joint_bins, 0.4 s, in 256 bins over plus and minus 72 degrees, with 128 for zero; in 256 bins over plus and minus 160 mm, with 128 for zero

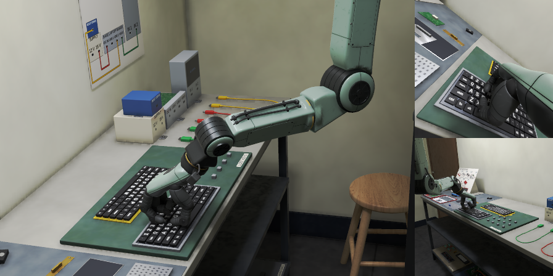R joints -47 -1 89 -28 -63 53, 455 294 21, 0 1 -100, 100 3 0, 6, tips 22 38 128, 24 74 130, 8 52 89, -13 48 79. Torso joints 841. Camera -204 1417 782, 40 -83 -39, -91 -41 -7

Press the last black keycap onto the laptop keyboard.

122 125 143 123 108 140 69 127 118 130 127 138 130 128 128 128 128 128 128 128
